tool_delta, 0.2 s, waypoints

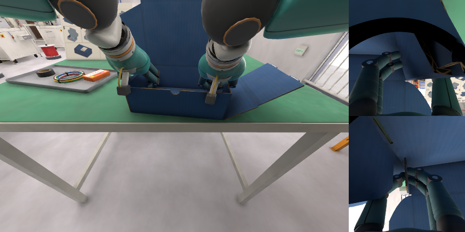R 123 154 325, 25 70 67, -94 -1 35, 0, tips 0 -7 146, 12 6 146, -12 7 146. L -96 154 345, 4 76 65, -99 -4 10, 19, tips 0 18 143, 12 -20 146, -12 -15 144. Base. Head 0 40. Camera 197, 0 64 77, 100 0 0

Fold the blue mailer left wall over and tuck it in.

R502500503501501499501t500520490i500476484m500486494 L504503505499503500485t500496499i500505499m500503499 B501500500 E501500
